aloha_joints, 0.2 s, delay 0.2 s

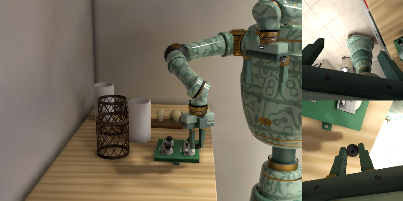R joints 89 17 -102 87 -121 91 -29, 472 -54 983, 1 0 -100, -95 30 -1, 24. L joints 126 36 -107 75 157 -123 80, 517 253 1279, 0 0 -100, 0 -100 0, 110. Torso joints 412. Base. Camera 1572 1026 1593, -61 -74 -28, -77 63 0
[2.207, 0.629, -1.872, 1.313, 2.744, -2.151, 1.398, 1.00, 1.560, 0.301, -1.785, 1.516, -2.114, 1.587, -0.505, 0.22, 0.412, 0.000, 0.000, 0.000]

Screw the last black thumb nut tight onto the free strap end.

[2.208, 0.628, -1.872, 1.311, 2.745, -2.153, 1.397, 1.00, 1.600, 0.562, -1.872, 1.792, -2.122, 1.507, -0.984, 0.13, 0.412, 0.000, 0.000, 0.000]
